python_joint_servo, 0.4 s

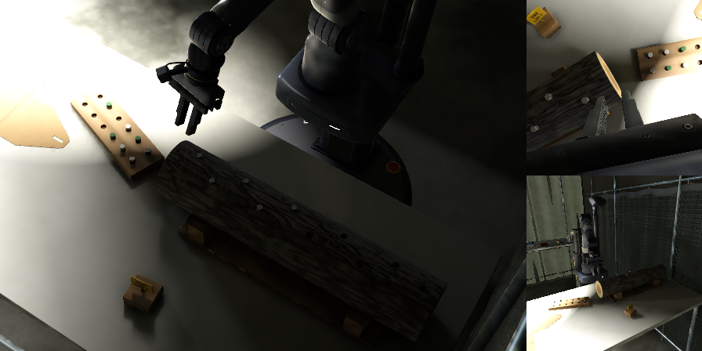R joints 13 18 91 1 51 -1, 516 -105 193, 34 -7 -94, -22 -98 -1, 24. Torso joints 429. Base. Camera 1346 561 1519, -50 -28 -82, -55 84 5
arm.servo_j([0.233, 0.311, 1.591, 0.013, 0.889, -0.019])
arm.gripper.move(0.024)
torso.move(0.429)
base.move(0.000, 0.000, 0.000)

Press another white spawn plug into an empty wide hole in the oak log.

arm.servo_j([0.411, 0.407, 1.575, -0.015, 0.805, 0.051])
